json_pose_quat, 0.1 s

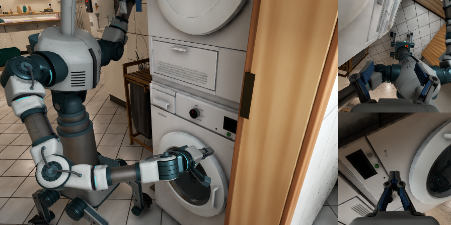R 657 12 679, 34 91 -22, -41 -7 -91, 0. L 280 140 1137, 0 0 -100, 0 -100 0, 96. Camera 840 -702 1200, -39 81 -44, 90 43 -1
{"right": {"position": [0.657, 0.012, 0.679], "rotation": [0.623, -0.731, 0.277, 0.004], "gripper": 0.000}, "left": {"position": [0.280, 0.140, 1.137], "rotation": [0.000, 1.000, 0.000, -0.001], "gripper": 0.096}}

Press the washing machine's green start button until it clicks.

{"right": {"position": [0.675, 0.018, 0.717], "rotation": [0.681, -0.679, 0.272, 0.015]}, "left": {"rotation": [0.000, 1.000, 0.000, 0.000]}}
